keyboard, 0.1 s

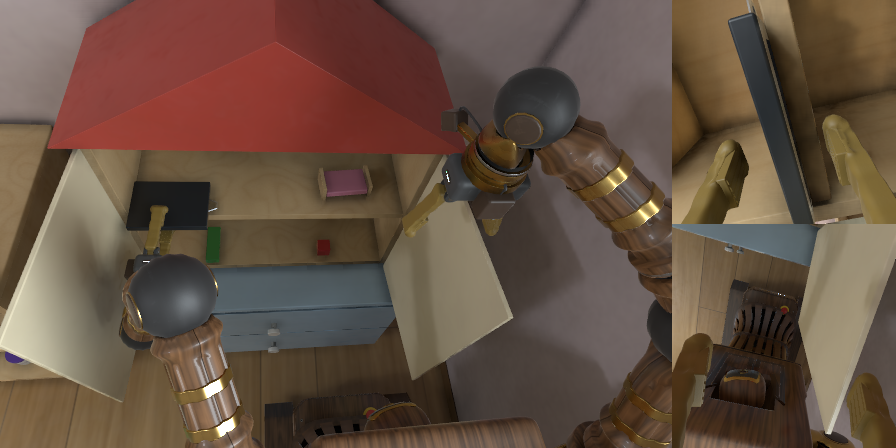R 217 457 285, 0 100 0, 100 0 9, 100. L -244 742 417, -5 0 100, 1 100 0, 58. Camera 1500, 11 85 51, 99 -13 0

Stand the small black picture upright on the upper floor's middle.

L> x40
